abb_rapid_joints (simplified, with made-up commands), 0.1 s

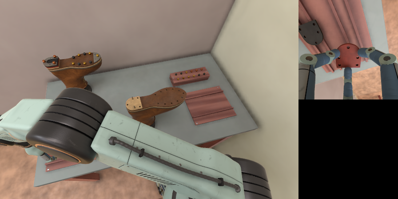R joints -62 56 67 -9 54 -60, 269 570 85, 0 0 -100, -60 80 0, 44, tips 0 -28 146, 27 15 147, -27 15 147. Torso joints 270. Base. Head -14 60. Camera 38 194 747, 49 -12 -86, -24 -97 0
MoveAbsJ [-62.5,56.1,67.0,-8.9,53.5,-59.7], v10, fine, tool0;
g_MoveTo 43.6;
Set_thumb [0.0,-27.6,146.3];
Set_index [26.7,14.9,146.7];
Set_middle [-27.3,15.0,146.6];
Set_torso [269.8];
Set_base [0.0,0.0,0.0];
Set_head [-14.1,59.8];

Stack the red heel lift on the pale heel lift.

MoveAbsJ [-61.7,51.9,72.2,-9.0,52.7,-51.6], v300, fine, tool0;
g_MoveTo 28.6;
Set_thumb [0.0,-17.5,142.6];
Set_index [13.0,6.8,140.8];
Set_middle [-13.3,7.2,141.5];
Set_base [-0.2,0.1,0.0];
